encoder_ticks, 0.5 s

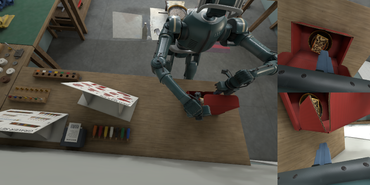R joints 92 20 -77 52 -64 81 -148, 610 -50 188, 0 62 -78, -1 78 62, 0. L joints 99 28 -85 96 99 -94 68, 461 76 166, 3 -7 -100, 0 100 -7, 0. Torso joints 302. Base. Camera 768 -438 906, -38 1 -93, -2 100 2
3094,2272,1171,2635,1315,2969,361,0,3179,2371,1083,3139,3177,975,2827,0,302,0,0,2048

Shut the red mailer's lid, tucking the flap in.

3126,2158,1169,2569,1304,2951,416,0,3264,2430,1178,3186,3164,1019,2858,0,302,0,0,2048
